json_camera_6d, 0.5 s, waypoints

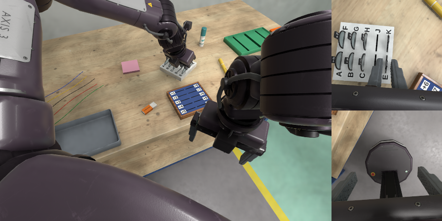R 119 84 384, 0 57 82, 89 38 -27, 110. L 78 -190 702, 31 17 94, 79 51 -35, 14. Camera 528, 0 -57 -82
{"right": {"position": [0.119, 0.084, 0.384], "rotation": [0.463, -0.727, 0.507, 0.886, 0.378, -0.267], "gripper": 0.110}, "left": {"position": [0.078, -0.190, 0.702], "rotation": [0.539, -0.842, -0.018, 0.785, 0.510, -0.351], "gripper": 0.014}}

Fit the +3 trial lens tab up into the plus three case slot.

{"right": {"position": [0.119, 0.084, 0.384], "rotation": [0.463, -0.727, 0.506, 0.886, 0.379, -0.266], "gripper": 0.110}, "left": {"position": [0.078, -0.191, 0.702], "rotation": [0.539, -0.842, -0.020, 0.785, 0.510, -0.350], "gripper": 0.000}}
